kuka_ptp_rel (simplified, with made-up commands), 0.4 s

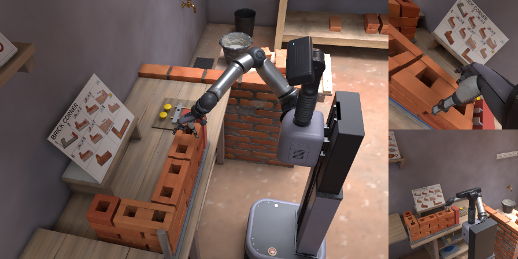R joints 136 22 59 102 -86 -51 83, 524 47 267, 2 21 -98, 100 1 2, 66, tips 14 -13 102, 13 91 103, 5 39 70, -9 37 69. Torso joints 679. Base. Camera 179 996 1344, 21 -66 -72, -97 -23 -7

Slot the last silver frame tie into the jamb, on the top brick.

PTP_REL {A1 0.20, A2 0.05, A3 0.25, A4 -0.23, A5 0.47, A6 -0.32, A7 -0.44}
GRIP(56.1)
SET_thumb({thumb_x -2.2, thumb_y 4.6, thumb_z 0.8})
SET_index({index_x 0.0, index_y -4.9, index_z 1.0})
SET_ring({ring_x 1.0, ring_y 0.1, ring_z -3.2})
